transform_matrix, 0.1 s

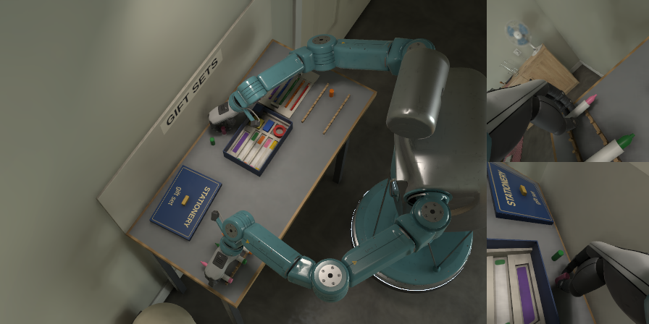R 698 -116 25, 0 0 -100, 99 14 0, 1, tips 15 35 124, 17 59 126, 6 44 69. L 672 357 35, 1 0 -100, -50 -87 0, 10, tips 15 -35 124, 24 -60 125, 7 -59 125. Base. Camera 454 780 1799, 9 -40 -91, -100 -7 -7
right matrix: -0.142 0.990 0.000 0.698 0.990 0.142 0.000 -0.116 0.000 0.000 -1.000 0.025; gripper: 0.001; thumb: 0.015 0.035 0.124; index: 0.017 0.059 0.126; middle: 0.006 0.044 0.069
left matrix: 0.868 -0.496 0.007 0.672 -0.496 -0.868 -0.003 0.357 0.007 -0.001 -1.000 0.035; gripper: 0.010; thumb: 0.015 -0.035 0.124; index: 0.024 -0.060 0.125; middle: 0.007 -0.059 0.125
base: 0.000 0.000 0.000

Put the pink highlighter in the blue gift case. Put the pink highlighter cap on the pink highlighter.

right matrix: -0.142 0.990 0.001 0.698 0.990 0.142 0.000 -0.116 0.000 0.001 -1.000 0.028; gripper: 0.000; thumb: 0.017 0.052 0.118; index: 0.019 0.043 0.120; middle: 0.006 0.044 0.067
left matrix: 0.850 -0.523 0.066 0.669 -0.521 -0.852 -0.044 0.339 0.079 0.003 -0.997 0.065; gripper: 0.000; thumb: 0.017 -0.050 0.119; index: 0.023 -0.053 0.123; middle: 0.006 -0.052 0.122
